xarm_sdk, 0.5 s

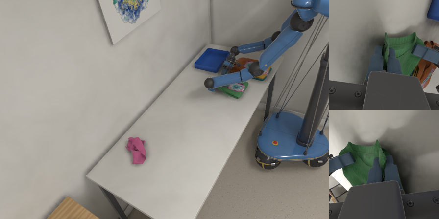R 572 119 833, 18 69 -70, -5 -70 -71, 8. L 578 250 834, 15 -71 -69, 2 -70 72, 9. Base. Camera -90 1655 2086, 49 -55 -68, -83 -53 -16
right.set_servo_cartesian([572.3, 118.5, 833.1, -134.7, -5.1, -9.3])
right.set_gripper_position(73)
left.set_servo_cartesian([577.6, 249.9, 833.5, 134.0, -5.2, 6.8])
left.set_gripper_position(84)
base.move(0.0, 0.0, 0.0)

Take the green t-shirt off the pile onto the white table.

right.set_servo_cartesian([572.7, 118.6, 832.8, -134.4, -4.7, -9.4])
right.set_gripper_position(218)
left.set_servo_cartesian([578.1, 249.9, 833.4, 134.0, -5.2, 6.8])
left.set_gripper_position(220)
base.move(0.0, -0.1, 0.0)
